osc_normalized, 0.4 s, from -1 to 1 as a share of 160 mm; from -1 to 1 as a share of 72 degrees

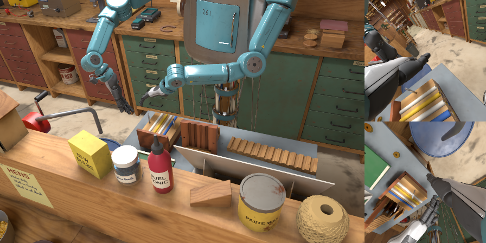R 475 -159 173, -35 89 -29, -6 -33 -94, 30, tips 55 104 74, 27 144 97, 4 153 102. L 401 -98 106, -10 -2 -99, -24 97 0, 30, tips 67 -92 83, 22 -136 104, 4 -138 115. Base. Camera 1099 591 835, -59 -49 -64, -59 80 -6

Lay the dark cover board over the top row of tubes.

[-0.006, 0.005, 0.026, 0.000, 0.000, 0.000, 0.38, 0.000, 0.000, 0.000, 0.000, 0.000, 0.000, 0.000, 0.000, 0.000, 0.000, 0.008, 0.032, 0.000, 0.000, 0.000, 0.39, -0.004, 0.001, 0.005, 0.008, -0.026, -0.029, -0.001, -0.036, -0.038, 0.000, 0.000, 0.000]
